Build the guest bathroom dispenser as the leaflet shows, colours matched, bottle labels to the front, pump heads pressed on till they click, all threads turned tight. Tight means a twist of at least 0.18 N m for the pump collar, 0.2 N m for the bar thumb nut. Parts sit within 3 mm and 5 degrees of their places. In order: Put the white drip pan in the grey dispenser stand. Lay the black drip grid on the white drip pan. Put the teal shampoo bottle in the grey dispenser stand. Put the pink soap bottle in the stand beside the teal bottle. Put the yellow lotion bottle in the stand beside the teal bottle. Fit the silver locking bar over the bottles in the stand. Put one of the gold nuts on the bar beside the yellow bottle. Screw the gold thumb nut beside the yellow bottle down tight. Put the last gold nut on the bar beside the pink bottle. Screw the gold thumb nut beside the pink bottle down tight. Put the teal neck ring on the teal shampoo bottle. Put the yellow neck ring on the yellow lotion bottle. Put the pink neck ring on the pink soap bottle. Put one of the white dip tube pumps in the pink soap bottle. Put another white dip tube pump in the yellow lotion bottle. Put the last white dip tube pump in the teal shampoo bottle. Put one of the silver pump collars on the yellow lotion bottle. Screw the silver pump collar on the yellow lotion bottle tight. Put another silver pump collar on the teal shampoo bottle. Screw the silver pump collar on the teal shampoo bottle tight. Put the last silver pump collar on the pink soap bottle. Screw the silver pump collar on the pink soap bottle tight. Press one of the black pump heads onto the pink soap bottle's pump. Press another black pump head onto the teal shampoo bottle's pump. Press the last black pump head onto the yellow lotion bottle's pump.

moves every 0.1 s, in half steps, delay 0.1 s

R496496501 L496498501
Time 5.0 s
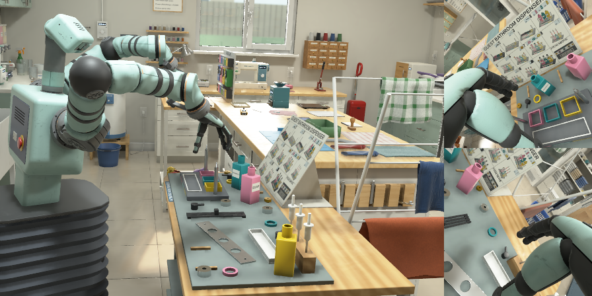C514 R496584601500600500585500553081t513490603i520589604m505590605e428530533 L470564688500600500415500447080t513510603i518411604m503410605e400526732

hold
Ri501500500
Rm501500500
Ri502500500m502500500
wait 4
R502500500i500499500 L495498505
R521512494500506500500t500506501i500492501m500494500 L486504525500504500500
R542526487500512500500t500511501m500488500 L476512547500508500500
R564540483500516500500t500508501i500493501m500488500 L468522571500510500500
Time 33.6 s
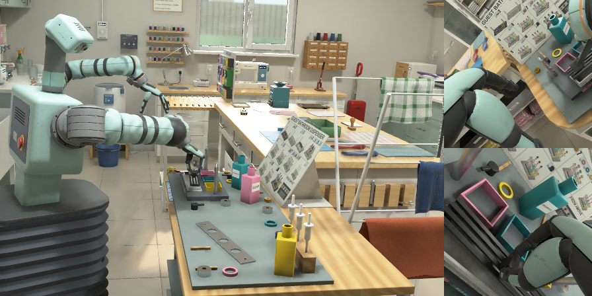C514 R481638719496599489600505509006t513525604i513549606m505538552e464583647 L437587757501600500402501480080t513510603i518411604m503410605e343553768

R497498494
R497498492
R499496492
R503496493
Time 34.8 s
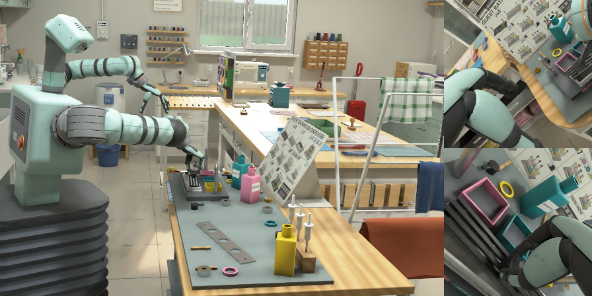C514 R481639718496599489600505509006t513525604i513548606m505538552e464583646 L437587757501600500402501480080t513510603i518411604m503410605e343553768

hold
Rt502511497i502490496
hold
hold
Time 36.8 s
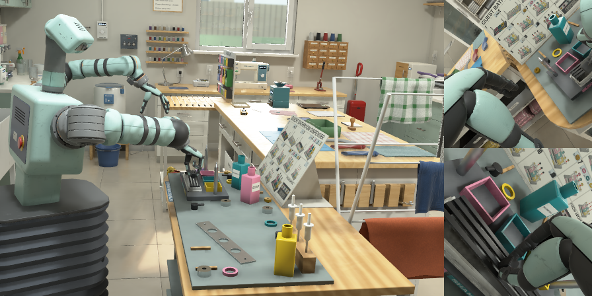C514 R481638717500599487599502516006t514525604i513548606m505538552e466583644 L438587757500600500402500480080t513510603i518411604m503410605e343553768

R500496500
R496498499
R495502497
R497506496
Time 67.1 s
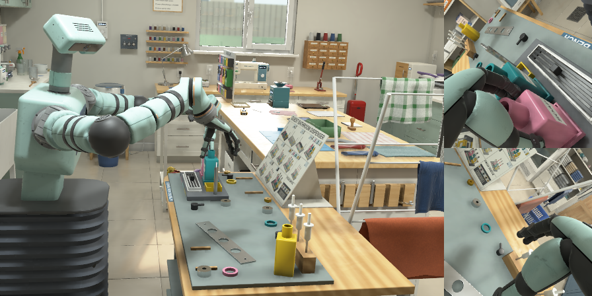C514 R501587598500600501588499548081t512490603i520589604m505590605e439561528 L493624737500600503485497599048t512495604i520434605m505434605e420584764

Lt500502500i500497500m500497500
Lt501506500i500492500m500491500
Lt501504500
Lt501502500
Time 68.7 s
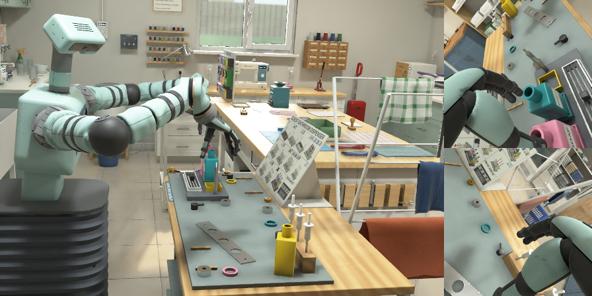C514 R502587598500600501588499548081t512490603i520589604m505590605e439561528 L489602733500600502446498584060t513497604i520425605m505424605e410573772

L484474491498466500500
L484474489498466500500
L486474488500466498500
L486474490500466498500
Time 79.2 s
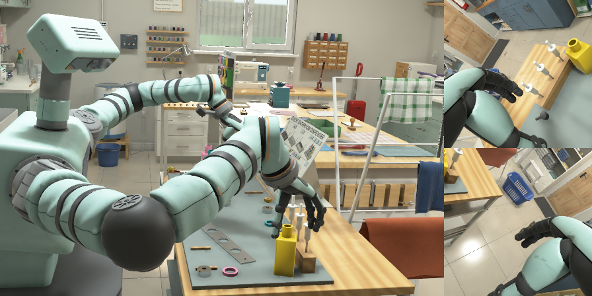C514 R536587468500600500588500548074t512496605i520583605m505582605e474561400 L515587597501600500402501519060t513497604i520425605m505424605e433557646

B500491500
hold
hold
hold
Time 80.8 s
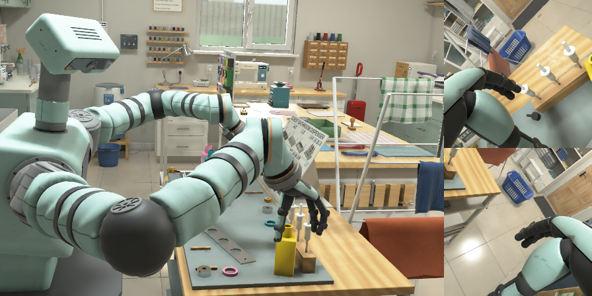C514 R537587465500600500588500548074t512496605i520583605m505582605e475561395 L526597581500600500405500469074t513504604i520417605m505417605e453559632

L520522466502464498500
L521520468502464498500
L521520468500466500500
L520520466500466500500
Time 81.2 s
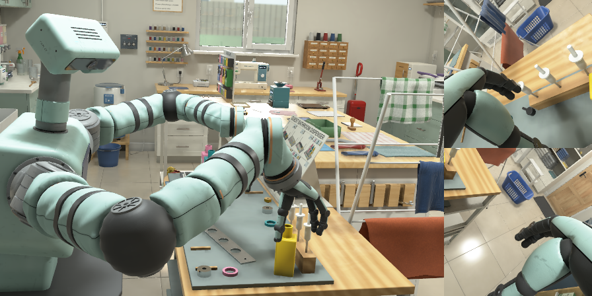C514 R537587465500600500588500548074t512496605i520583605m505582605e475561395 L531602573500600500417500444074t513504604i520417605m505417605e465558622

L520520466500464498500
L521520468500464498500
L521520468500464498500
L521520468500464498500
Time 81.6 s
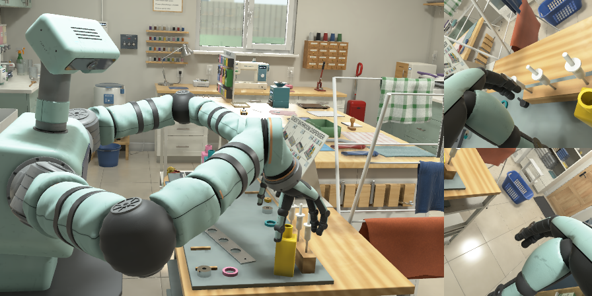C514 R537587465500600500588500548074t512496605i520583605m505582605e475561395 L537607566500600500436500423074t513504604i520417605m505417605e475556609

L521520468500466500500
L521520468500466500500
L519522468500464498500
L519520468500466498500
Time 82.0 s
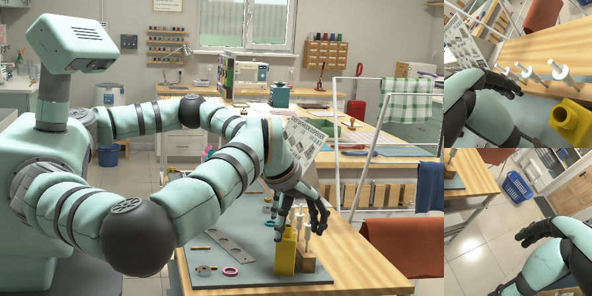C514 R537587465500600500588500548074t512496605i520583605m505582605e475561395 L542613558500600500459500409074t513504604i520417605m505417605e482556594

L518518473500470498500
L512518478500476498500
L506522487500486500500
L501526496500492500500
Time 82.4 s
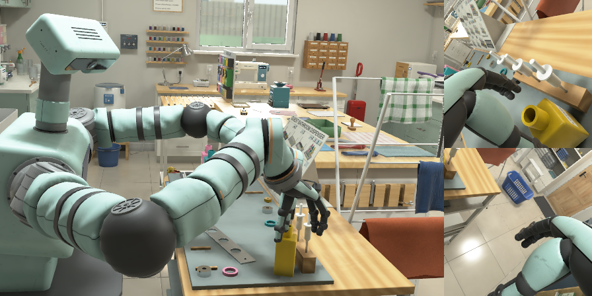C514 R537587464500600500588500548074t512496605i520583605m505582605e475561395 L546618552500600501480500402074t513504604i520417605m505417605e485559579

L498516502
hold
hold
hold
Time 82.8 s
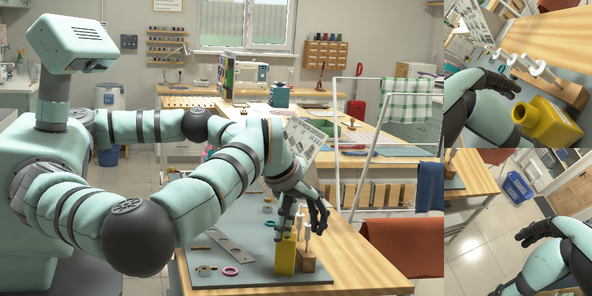C514 R537587465500600500588500548074t512496605i520583605m505582605e475561395 L547621552500600501482500402074t513504604i520417605m505417605e486562576

hold
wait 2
L497498505
hold
hold
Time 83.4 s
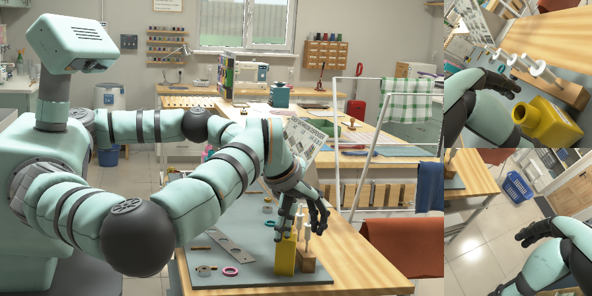C514 R537587465500600500588500548074t512496605i520583605m505582605e475561395 L547621553500600501482500402074t513504604i520417605m505417605e486562577

L496496501
hold
L496506503500502500500t500494500i500505500m500505500
L495520507
L495530507500502500500i500505500
L497532505t500495500i500505500m500505500
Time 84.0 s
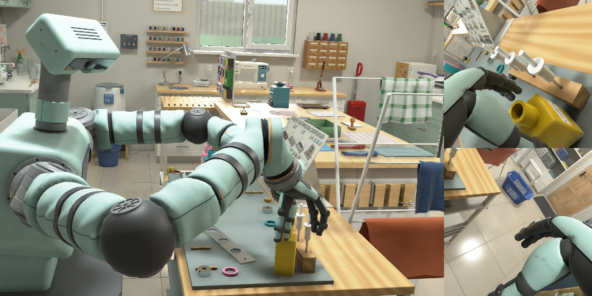C514 R537587465500600500588500548074t512496605i520583605m505582605e475561395 L546623553500600501481501402066t513500605i520421605m505421605e486564577

L496522503t500495500i500505500m500505500
L498506500t500495500i500505500m500505500
Lt500495500i500505500m500505500
Lt500495500i500505500m500505500
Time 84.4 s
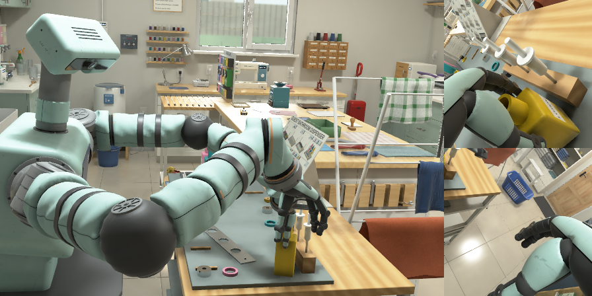C514 R537587465500600500588500548074t512496605i520583605m505582605e475561395 L546629553500600501480501402056t513495604i520427605m505426605e486567577

L496498503t500495500i500505500m500505500
L496498503t500496500i500505500m500505500
Lt500501500i501500500m500501500
Lt500493500i500503500m500503499
Lt501485498i499506499m500506498
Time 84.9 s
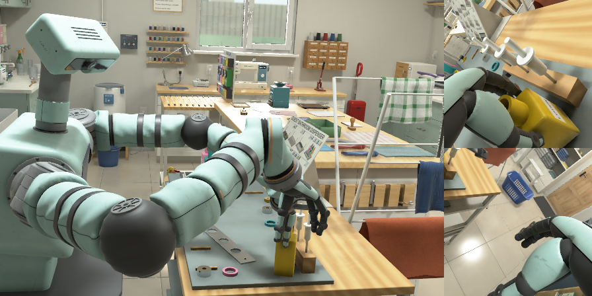C514 R537587465500600500588500548074t512496605i520583605m505582605e475561395 L546629553500600501480501402046t513490605i520432605m505432605e486567577

Lt501479497i499509499m500509498
Li499509499
Lt501480497i499511499m500510498
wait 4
L496488503
L496470503
L496454501
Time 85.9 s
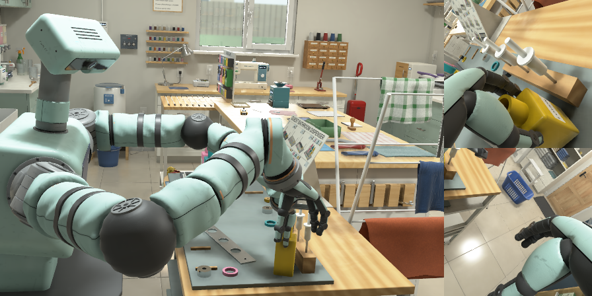C514 R537587465500600500588500548074t512496605i520583605m505582605e475561395 L546627553500600501480501402045t513490605i520432605m505432605e486565577

L496442501
L496430503
L496418501
L496410501e490438488
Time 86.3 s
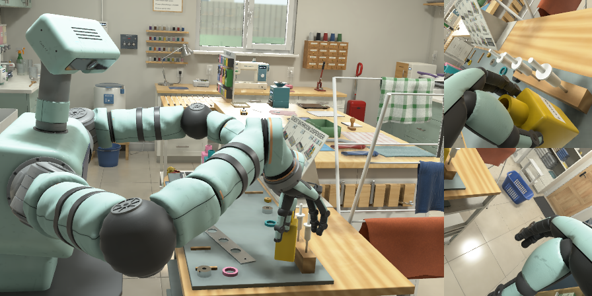C514 R537587465500600500588500548074t512496605i520583605m505582605e475561395 L546616553500600501480501402045t513490605i520432605m505432605e485559578

L496410503e487432482
L496420503
L498440500
L498460502
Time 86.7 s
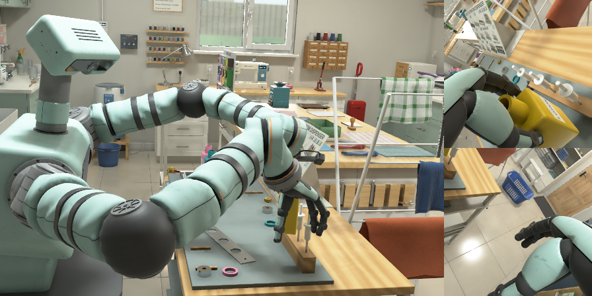C514 R537587465500600500588500548074t512496605i520583605m505582605e475561395 L546598553500600501480501402045t513490605i520432605m505432605e483545576

hold
L496494503
hold
hold
B500501500
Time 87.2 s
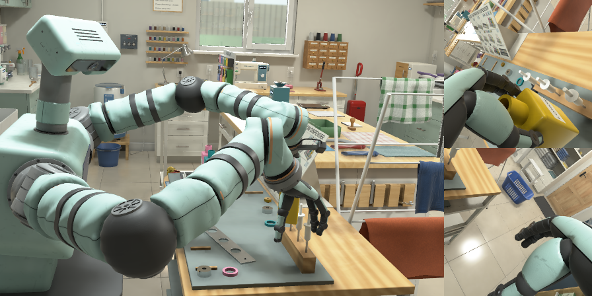C514 R537587465500600500588500548074t512496605i520583605m505582605e475561395 L546593553500600501480501402045t513490605i520432605m505432605e482543575

B500506500
B500513500
B500520500
B500526500
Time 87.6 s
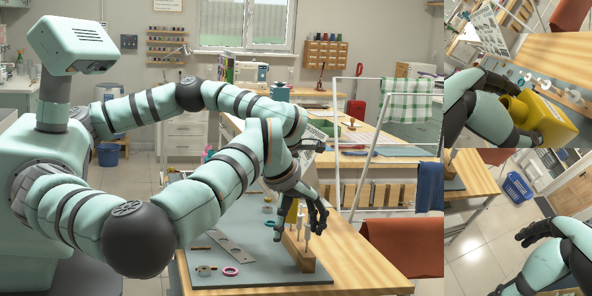C514 R536587466500600500588500548074t512496605i520583605m505582605e475561397 L546593555500600501480501402045t513490605i520432605m505432605e481543578

B500533500
B500539500
B500544500
B500549500
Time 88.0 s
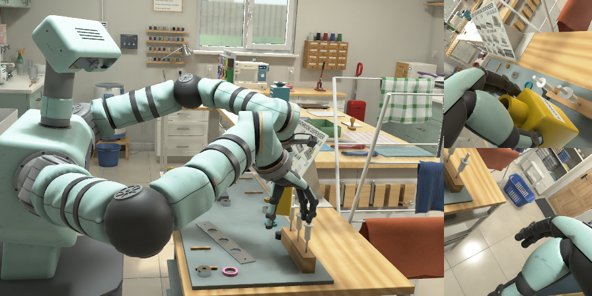C514 R534587481500600500588500548074t512496605i520583605m505582605e472561412 L543593570500600501480501402045t513490605i520432605m505432605e479543592

B500555500
B499559500
B499562500
B500565500
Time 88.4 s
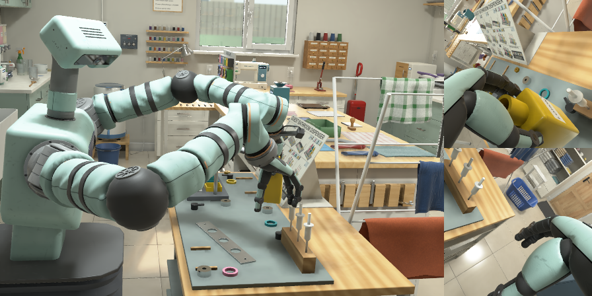C514 R530587505500600500588500548074t512496605i520583605m505582605e468561435 L539593593500600501480501402045t513490605i520432605m505432605e475543616

B500568500
B500570501
B500571501
B500571500
